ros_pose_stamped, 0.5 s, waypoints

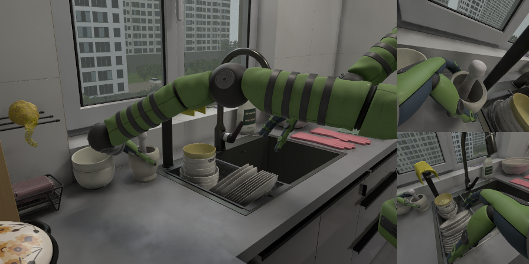R 418 413 183, 3 63 -77, 100 -5 0, 118, tips 15 -27 141, 23 110 144, 6 110 144. L 596 788 76, 40 -64 -66, -84 -54 0, 96, tips 16 11 145, 23 -99 144, 6 -99 144. Camera -430 725 474, 95 -11 -29, -12 -99 0
right_pose: {position: {x: 0.4180, y: 0.4127, z: 0.1832}, orientation: {x: -0.681, y: -0.650, z: -0.245, w: 0.230}}
right_gripper: {position: 0.1181}
right_thumb: {thumb_x: 0.0147, thumb_y: -0.0273, thumb_z: 0.1409}
right_index: {index_x: 0.0233, index_y: 0.1099, index_z: 0.1442}
right_middle: {middle_x: 0.0060, middle_y: 0.1099, middle_z: 0.1439}
left_pose: {position: {x: 0.5962, y: 0.7884, z: 0.0759}, orientation: {x: 0.797, y: -0.439, z: 0.364, w: 0.200}}
left_gripper: {position: 0.0957}
left_thumb: {thumb_x: 0.0156, thumb_y: 0.0114, thumb_z: 0.1446}
left_index: {index_x: 0.0234, index_y: -0.0994, index_z: 0.1435}
left_middle: {middle_x: 0.0064, middle_y: -0.0991, middle_z: 0.1436}

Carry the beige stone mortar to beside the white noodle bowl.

right_pose: {position: {x: 0.4179, y: 0.4127, z: 0.1832}, orientation: {x: -0.681, y: -0.650, z: -0.245, w: 0.230}}
right_thumb: {thumb_x: 0.0149, thumb_y: -0.0266, thumb_z: 0.1416}
right_index: {index_x: 0.0232, index_y: 0.1098, index_z: 0.1442}
right_middle: {middle_x: 0.0060, middle_y: 0.1102, middle_z: 0.1439}
left_pose: {position: {x: 0.5961, y: 0.7877, z: 0.0772}, orientation: {x: 0.798, y: -0.438, z: 0.364, w: 0.200}}
left_gripper: {position: 0.0998}
left_thumb: {thumb_x: 0.0152, thumb_y: 0.0141, thumb_z: 0.1453}
left_index: {index_x: 0.0232, index_y: -0.1019, index_z: 0.1437}
left_middle: {middle_x: 0.0062, middle_y: -0.1015, middle_z: 0.1437}
